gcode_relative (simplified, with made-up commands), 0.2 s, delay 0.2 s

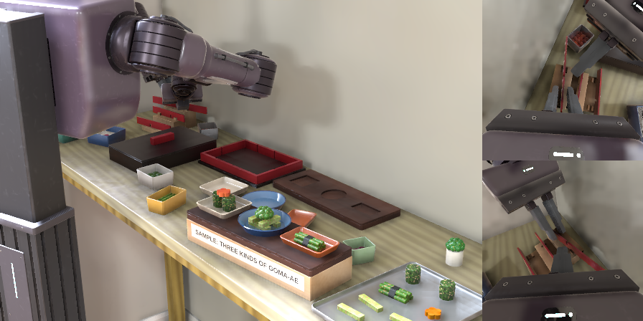R 620 165 78, 59 57 -58, 69 -72 0, 0. L 653 213 79, -4 -51 -86, -100 8 0, 17. Base. Camera -1078 -1190 733, 77 52 -36, 55 -83 -3

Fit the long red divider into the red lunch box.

T1 G91 G1 X0.7 Y0.3 Z-0.4 A0.0 B0.0 C0.0 S0.2
T2 G91 G1 X0.0 Y0.4 Z-0.2 A0.0 B0.0 C0.0 S0.0
